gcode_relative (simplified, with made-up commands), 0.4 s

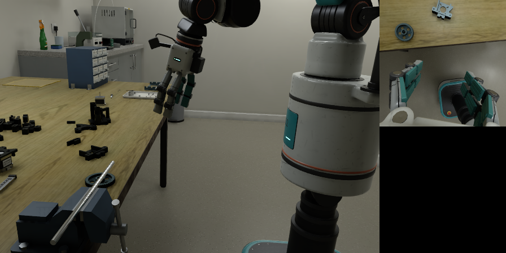R 505 220 174, 23 -13 -96, -33 -94 5, 92. Camera 415 1008 362, 5 -95 -30, -100 -7 4

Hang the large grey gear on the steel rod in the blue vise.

G91 G1 X87.7 Y57.9 Z-41.2 A-0.6 B-4.4 C-5.2 S85.0
